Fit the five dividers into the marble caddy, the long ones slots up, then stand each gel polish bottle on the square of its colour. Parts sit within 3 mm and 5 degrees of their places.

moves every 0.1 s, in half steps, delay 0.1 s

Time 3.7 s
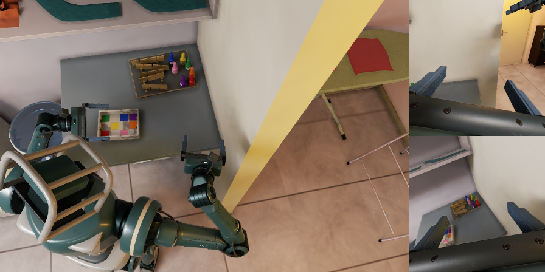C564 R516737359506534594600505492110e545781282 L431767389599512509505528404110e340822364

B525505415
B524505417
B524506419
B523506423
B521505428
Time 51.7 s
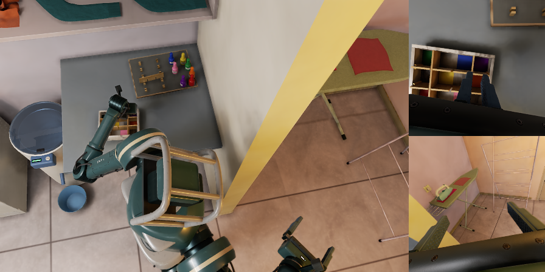C564 R598737288565534568571505430110e571781210 L431833438500595532600501498017e401806353

L522492572504540498500
L523500571504540498500
L523500574505540497500
L522498572505538497500
L522498569504538498500
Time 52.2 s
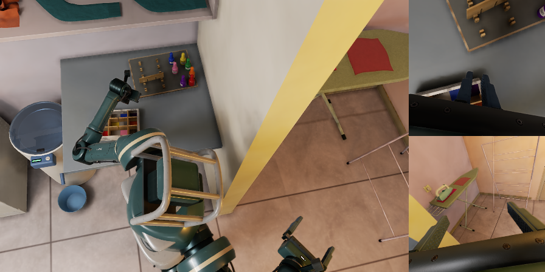C564 R598737288564534568571505430110e571781210 L436832455512594533594500466017e399802372

L522498569504540498500
L522500569505540497500
L522500569505540497500
L522500569504538498500
L522498569504538498500
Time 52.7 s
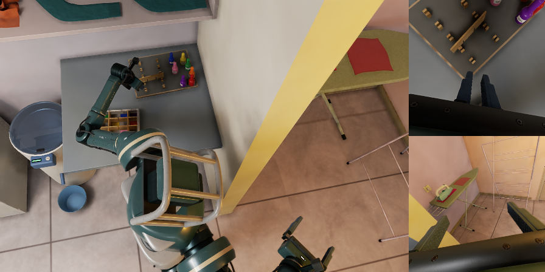C564 R598737288564534569571505430110e571781210 L442832474526592528574499433017e401797389

L522498569504540498500
L523500568505540497500
L523506568505538497500
L520520562504534498500
L516532554504530498500
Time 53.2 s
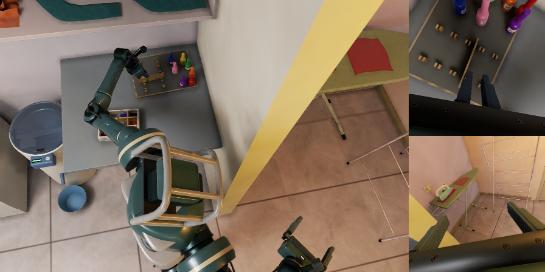C564 R598737288564534569571505430110e571781210 L447832490535592520549500413017e408790408

L509540535503520500500
L502538515503510500500
L500524503
L500510500
hold
